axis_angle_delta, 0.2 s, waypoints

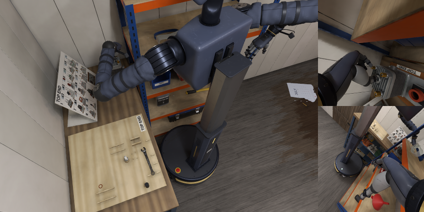R 17 -467 242, 0 0 -100, 13 99 0, 96, tips 15 -12 123, 21 106 124, 4 106 125, -13 107 122, -28 104 102. L 595 219 214, 32 13 -94, -59 80 -9, 18, tips 15 -24 124, 15 -70 125, 6 -44 74, -10 -40 66, -21 -39 60. Base. Camera -420 559 1135, 47 -30 -83, -58 -81 -4

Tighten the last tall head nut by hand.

right position: 0.0 0.0 0.0; thumb: 0.0 0.0 0.0; index: 0.0 0.0 0.0; middle: 0.0 0.0 0.0; ring: 0.0 0.0 0.0
left position: -0.7 0.3 0.1; rotation: -0.38 0.64 0.67 9.3; gripper: 1.8; thumb: 0.0 0.0 0.0; index: -0.1 0.0 0.0; middle: 0.0 0.0 0.0; ring: 0.0 0.0 0.0; little: 0.0 0.0 0.0
base: 0.0 0.0 0.0
